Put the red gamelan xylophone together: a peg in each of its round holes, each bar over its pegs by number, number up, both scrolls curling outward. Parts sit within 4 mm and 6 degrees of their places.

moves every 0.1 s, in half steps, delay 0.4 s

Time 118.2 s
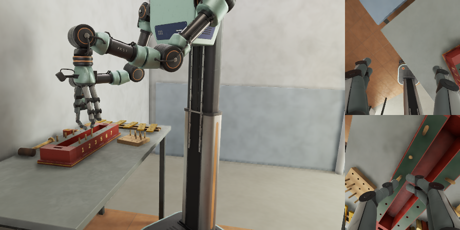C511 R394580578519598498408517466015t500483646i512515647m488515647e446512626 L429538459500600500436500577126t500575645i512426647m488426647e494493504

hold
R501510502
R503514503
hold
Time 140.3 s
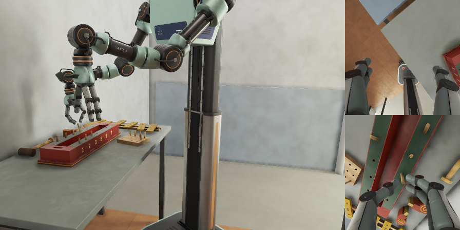C511 R373576599516599502404516475013t500484645i512515647m488515646e432504637 L429538459500600500436500577126t500575645i512426647m488426647e494493504

R516496509493500523500
hold
R504500499499500504500
hold
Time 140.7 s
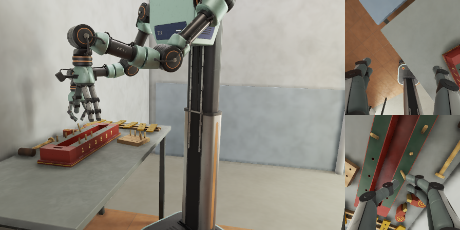C511 R375574601498600498403498475014t500484645i512515647m488515646e440504649 L429538460500600500436500577126t500575645i512426647m488426647e494493504

R502498499
hold
hold
hold
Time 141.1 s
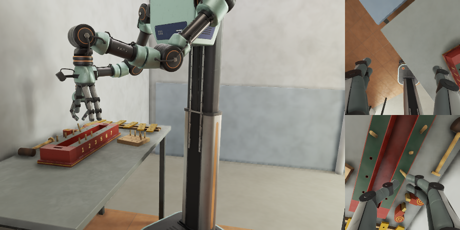C511 R376574602493600496404492475014t500484645i512515647m488515646e442504652 L429538459500600500436500577126t500575645i512426647m488426647e494493504

hold
hold
hold
hold
